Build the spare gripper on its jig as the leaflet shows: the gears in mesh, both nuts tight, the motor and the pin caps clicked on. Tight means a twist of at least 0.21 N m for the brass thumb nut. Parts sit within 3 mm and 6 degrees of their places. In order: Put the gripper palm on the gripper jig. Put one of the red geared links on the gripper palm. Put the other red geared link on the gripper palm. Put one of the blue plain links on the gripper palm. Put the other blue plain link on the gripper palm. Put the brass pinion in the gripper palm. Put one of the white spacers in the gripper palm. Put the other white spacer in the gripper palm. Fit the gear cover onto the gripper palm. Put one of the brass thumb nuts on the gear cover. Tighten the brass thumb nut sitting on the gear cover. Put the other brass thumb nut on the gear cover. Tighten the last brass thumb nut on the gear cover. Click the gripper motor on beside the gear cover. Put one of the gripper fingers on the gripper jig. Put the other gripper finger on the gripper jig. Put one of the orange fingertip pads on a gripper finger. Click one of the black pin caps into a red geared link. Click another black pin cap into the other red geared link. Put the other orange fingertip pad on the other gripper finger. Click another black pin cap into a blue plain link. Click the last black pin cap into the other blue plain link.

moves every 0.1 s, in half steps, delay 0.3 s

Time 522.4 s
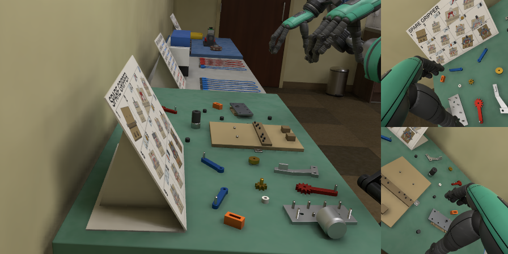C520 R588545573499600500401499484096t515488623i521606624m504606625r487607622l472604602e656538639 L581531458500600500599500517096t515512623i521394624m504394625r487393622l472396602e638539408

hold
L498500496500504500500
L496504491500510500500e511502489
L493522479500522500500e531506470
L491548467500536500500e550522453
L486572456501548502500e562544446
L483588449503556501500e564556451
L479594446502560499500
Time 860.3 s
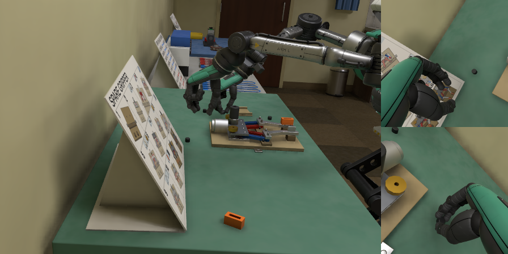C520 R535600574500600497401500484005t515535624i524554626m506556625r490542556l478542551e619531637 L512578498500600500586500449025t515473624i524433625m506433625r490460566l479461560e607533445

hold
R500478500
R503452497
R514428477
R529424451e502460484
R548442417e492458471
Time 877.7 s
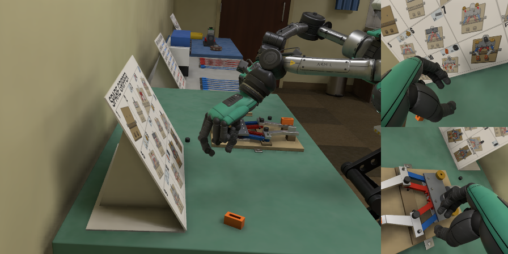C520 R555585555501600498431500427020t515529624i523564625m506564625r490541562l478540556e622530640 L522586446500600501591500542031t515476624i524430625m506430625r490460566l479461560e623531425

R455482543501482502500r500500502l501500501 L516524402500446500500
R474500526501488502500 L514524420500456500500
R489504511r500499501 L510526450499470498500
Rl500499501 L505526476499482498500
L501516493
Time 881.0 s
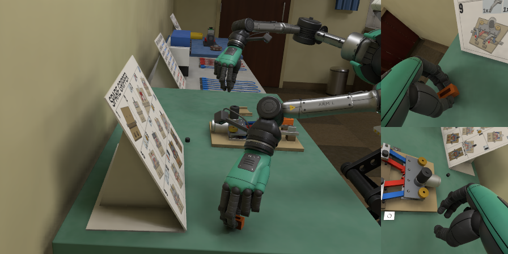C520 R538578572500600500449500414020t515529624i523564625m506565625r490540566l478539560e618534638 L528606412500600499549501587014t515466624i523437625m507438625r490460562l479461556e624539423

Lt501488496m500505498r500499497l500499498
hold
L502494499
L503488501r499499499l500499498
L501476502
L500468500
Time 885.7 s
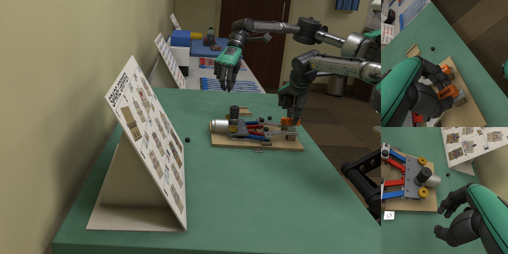C520 R538578572500600500449500414020t515529624i523564625m506565625r490540566l478539560e618534638 L585591526502600500497500400013t515467624i523438625m506438625r490457556l478458551e618535428

hold
hold
hold
L500506500
L500512500
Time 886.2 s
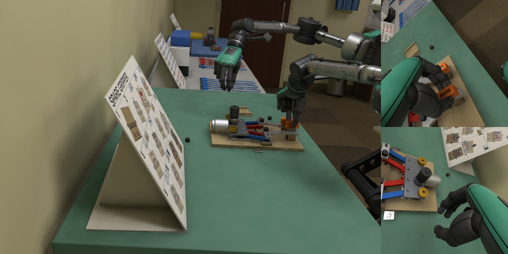C520 R538578572500600500449500414020t515529624i523564625m506565625r490540566l478539560e618534638 L585593526504600500498500400013t515467624i523438625m506438625r490457556l478458551e618536429

L502514499500502500500
L502512499
L502508499
hold
hold
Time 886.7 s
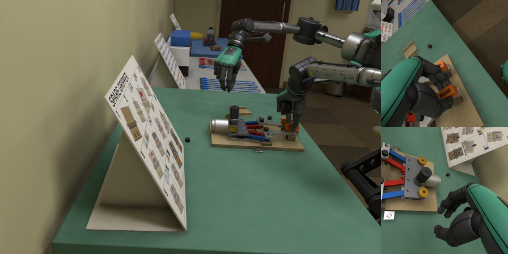C520 R538578572500600500449500414020t515529624i523564625m506565625r490540566l478539560e618534638 L585596526504600500497500400013t515467624i523438625m506438625r490457556l478458551e618537429

Lt500494498i500503499m500503499
L500500500t501500500i500500501m500501500
Lt500501500i500499500m500499500
Lt500501500i500498500m500498500
Lt500502500i500497500m500497500
Lt500502500i500497500m500497500
Lt500503500r500501501l500500501
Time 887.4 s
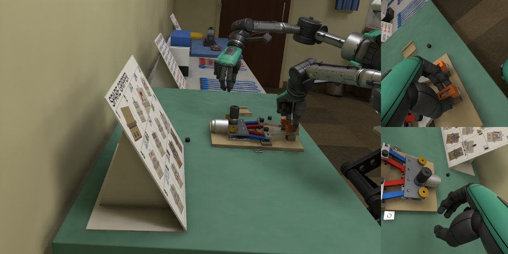C520 R538578572500600500449500414020t515529624i523564625m506565625r490540566l478539560e618534638 L585597526504600500497500400016t515469624i523437625m506437625r490457556l478458551e618538429

Lt500503500m500498500r500502503l500501503
Li500499500r500504505l501503504
Lr500502506l500501504
Lt500501500l500501502
Ll500500502
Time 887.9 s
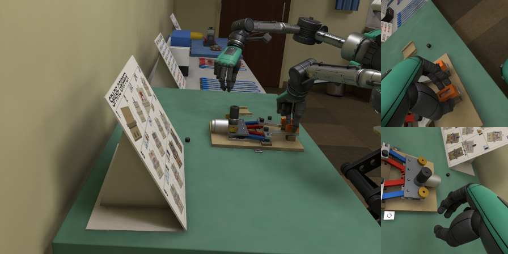C520 R538578572500600500449500414020t515529624i523564625m506565625r490540566l478539560e618534638 L585597526504600500497500400023t515472624i523434625m506434625r490458558l478459552e618538429

Lr500500502
L500498500r500500502l501500502
Lr500500502
Lr500500502l500500502
L500496500l500500502
L500492500
L502480499
L502464499500498500500e507478497
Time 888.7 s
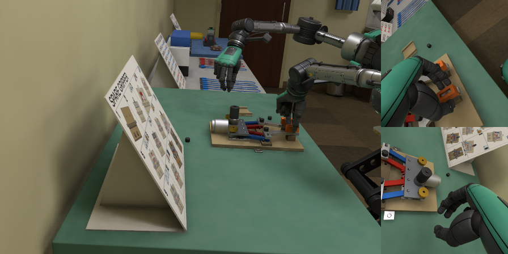C520 R538578572500600500449500414020t515529624i523564625m506565625r490540566l478539560e618534638 L585596526504600500497500400025t515473624i523433625m506433625r490460565l479461558e618538429

L500454522500490500500e496468512
L497456560498476501500
L492470594498466501500
L489484619499462503500e454442593
L489494630499460503500e458432613
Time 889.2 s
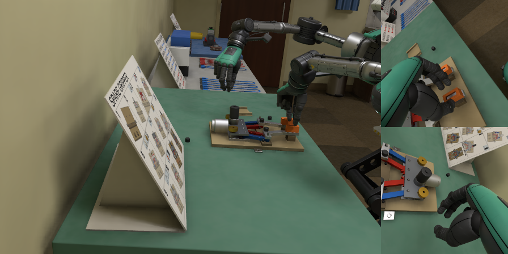C520 R538578572500600500449500414020t515529624i523564625m506565625r490540566l478539560e618534638 L585590527504600501500501400025t515473624i523433625m506433625r490460566l478461559e618534429

L491498634500458504500e468430630
L492504631500458504500e478442639
L490510628500458504500e490452643
L492526610502462504500e500468634
L493546583502466504500
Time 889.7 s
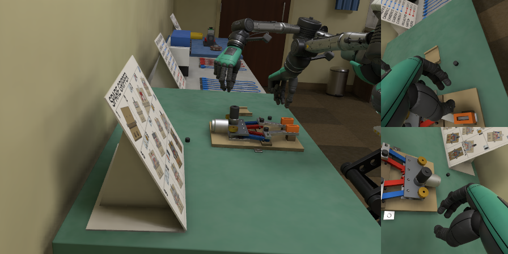C520 R538578572500600500449500414020t515529624i523564625m506565625r490540566l478539560e618534638 L582586557503600499533498406025t515473624i523433625m506433625r490460566l478461559e608519454

L495554550502474504500
L498548520501484502500e490522534
L500534504503490501500e486528508
L499516498e492516501
Le498504501
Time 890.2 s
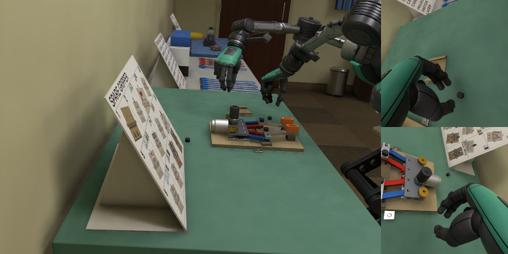C520 R538578572500600500449500414020t515529624i523564625m506565625r490540566l478539560e618534638 L580594582501600499561499421025t515473624i523433625m506433625r490460566l478461559e606513485

hold
hold
L500520500500502500500
L500538500e487530505
L500544500e480546500
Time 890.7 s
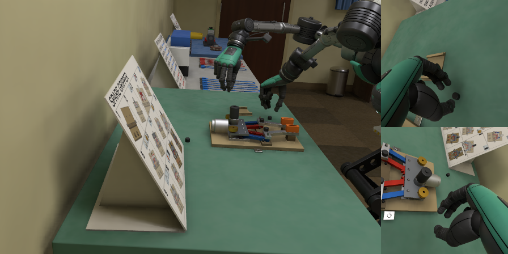C520 R538578572500600500449500414020t515529624i523564625m506565625r490540566l478539560e618534638 L580598583500600500564500423025t515473624i523433625m506433625r490460566l478461559e605516486

L497534499
L499518498
L502506499
hold
hold
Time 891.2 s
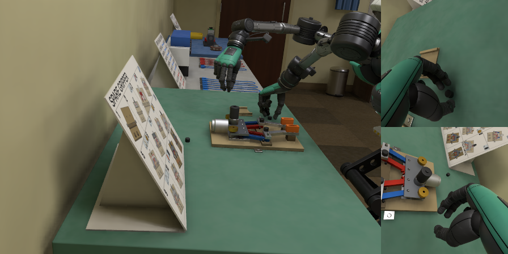C520 R538578572500600500449500414020t515529624i523564625m506565625r490540566l478539560e618534638 L579606583501600500564500423025t515473624i523433625m506433625r490460566l478461559e602523486

Lt500498500i500502500m500502500
Lt500496500i500504500m500504500
L500498500i500504500
Lt500496500i500504500m500504500
Lt500497500i500504500m500504500
Lt500497500i500504500m500504500
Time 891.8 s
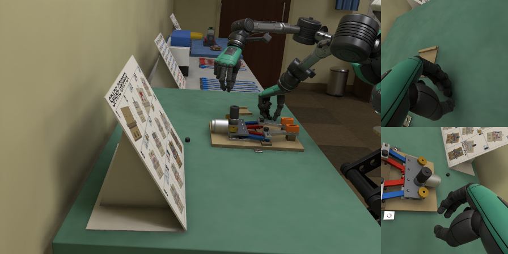C520 R538578572500600500449500414020t515529624i523564625m506565625r490540566l478539560e618534638 L580607583500600500564500423020t515471624i523436625m506436625r490460566l478461559e602523486

Lt500497500i500505500m500504500
Lt500497500i500505500m500504500
Lt500497500i500505500m500504500
Lt500501500i500501500m500499500
Lt501495499i499502499m500501499r500500499
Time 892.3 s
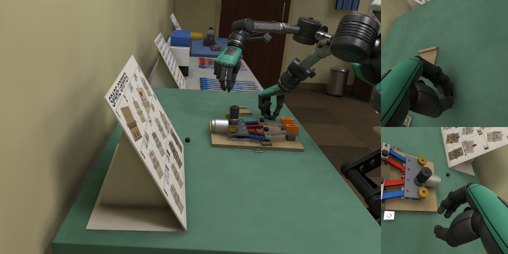C520 R538578572500600500449500414020t515529624i523564625m506565625r490540566l478539560e618534638 L580607583500600500564500423010t515466624i524442625m506442625r490460566l478461559e602523486

Lt501490497i499504498m500503498r500500497l501500498
Lt501488496m500504498
Lt501492498r500500497l501500497
Lm500504499r500500497
Li499505498l500500498
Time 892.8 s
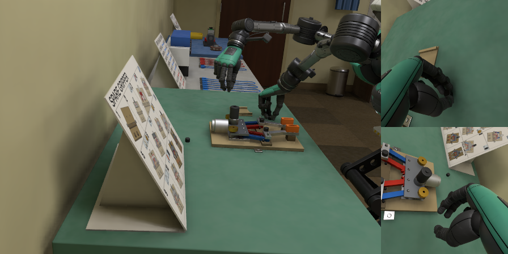C520 R538578572500600500449500414020t515529624i523564625m506565625r490540566l478539560e618534638 L580607583500600500564500423007t515465624i524444625m506443625r490460564l479461558e602523486

Lt501492497r500500497l500500498
hold
Lt501491497m500504498r500499497l500499498
Ll500499498
Lm500505498r500499498l500499498
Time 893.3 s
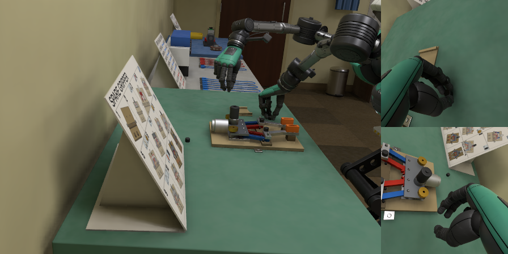C520 R538578572500600500449500414020t515529624i523564625m506565625r490540566l478539560e618534638 L580607583500600500564500423006t515465624i524444625m506443625r490460560l479461555e602523486

L500494500t501491497i499505498r500499498l500499498
L500488500t501490497
L502476499r499499499l500499499
L502468499r499498499
L500466500
L500472500t501489497i499506499
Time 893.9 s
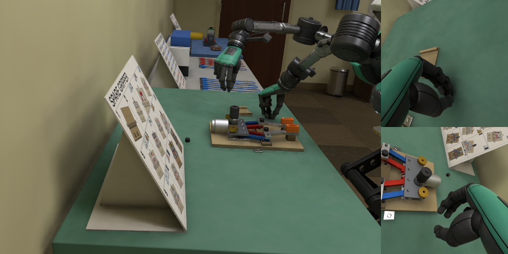C520 R538578572500600500449500414020t515529624i523564625m506565625r490540566l478539560e618534638 L579606583500600500564500423006t515465624i524444625m507443625r490459557l478459551e602523486

L500484500
Li498506498m499506497
hold
hold
L497486493
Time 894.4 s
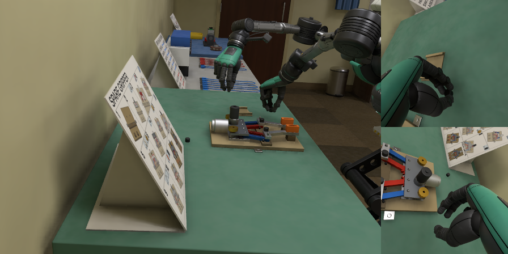C520 R538578572500600500449500414020t515529624i523564625m506565625r490540566l478539560e618534638 L580599583500600500564500423005t515464624i524444626m507443625r490457556l478458551e603520484

L492474482
L478472457499500503500e507480460
L466478434e508482442
L456484416
L453488409
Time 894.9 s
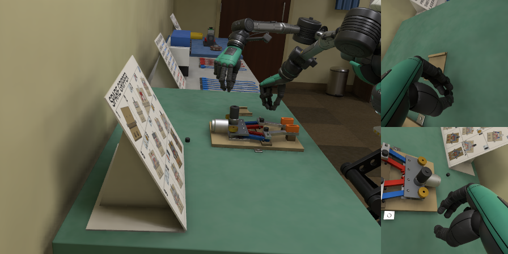C520 R538578572500600500449500414020t515529624i523564625m506565625r490540566l478539560e618534638 L579597581500600500564500423005t515464624i523444625m506444625r490457556l478458551e603519482

L456490416
L463494433e510504446
L477502455498500501500
L487506475
L495508489
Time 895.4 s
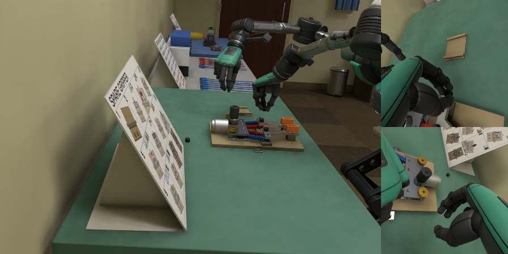C520 R538578572500600500449500414020t515529624i523564625m506565625r490540566l478539560e618534638 L568593561499600500564501423005t515464624i523444625m506444625r490457556l478458551e605519463

hold
Lt500489496m500505498
hold
L502500499
L501504497
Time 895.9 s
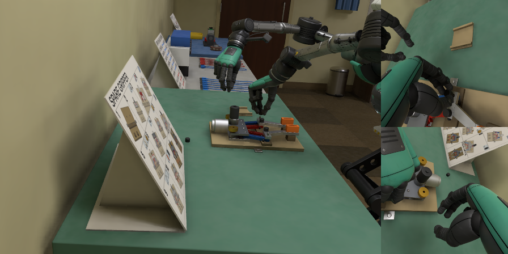C520 R538578572500600500449500414020t515529624i523564625m506565625r490540566l478539560e618534638 L564594554499600499564500423005t515464624i523444625m506444625r490457556l478458551e606519458

L501508497501500497500
L499508498
L497506499
L499504498
L504502498
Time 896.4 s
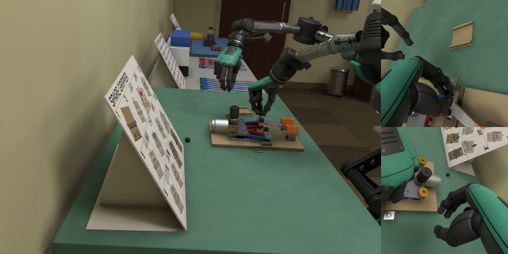C520 R538578572500600500449500414020t515529624i523564625m506565625r490540566l478539560e618534638 L565595554500600499564500423005t515464624i523444625m506443625r490457556l478458551e606520458

L504502500
L503504503
hold
L499504503
L498504501
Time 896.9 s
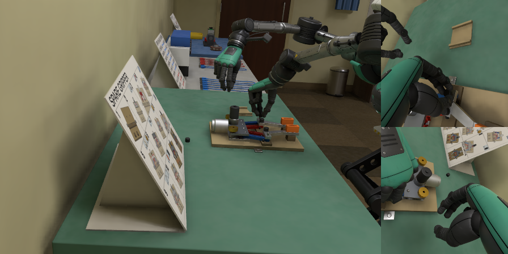C520 R538578572500600500449500414020t515529624i523564625m506565625r490540566l478539560e618534638 L565595553500600500564500423005t515464624i523444625m506444625r490457556l478458551e606520458

L497506499
L499508498
L500512500
L500516500
L500518500
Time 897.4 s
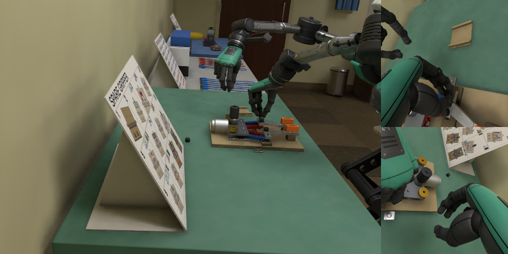C520 R538578572500600500449500414020t515529624i523564625m506565625r490540566l478539560e618534638 L565596554500600500564500423005t515465624i523445625m506444625r490457556l478458551e605521458

hold
Li500504499m500502500
hold
hold
L502508499
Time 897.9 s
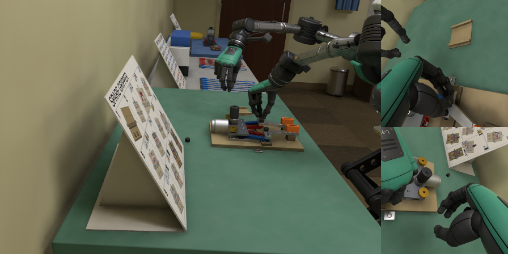C520 R538578572499600500449500414020t515529624i523564625m506565625r490540566l478539560e618534638 L565597554500600500564500423005t514466624i523446625m506445624r490457556l478458551e605521458

L502504499
L500500500
L500498500
L500494500t501488496i498504498m500504498
L500494500
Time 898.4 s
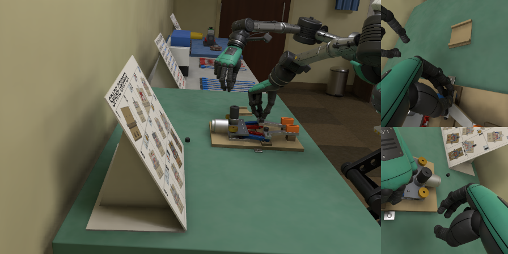C520 R538578572500600500449500414020t515529624i523564625m506565625r490540566l478539560e618534638 L565597553500600500564500423005t514465624i524446625m506444624r490457556l478458551e605521458

L500494500
hold
hold
hold
L500496500
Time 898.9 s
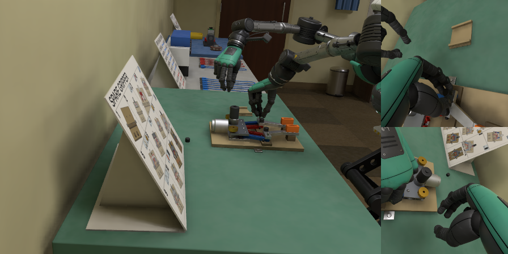C520 R538578572500600500449500414020t515529624i523564625m506565625r490540566l478539560e618534638 L565596553500600500564500423005t514464623i524444625m506443625r490457556l478458551e605521458

L500492500
L500490500
L502490499
hold
hold
hold
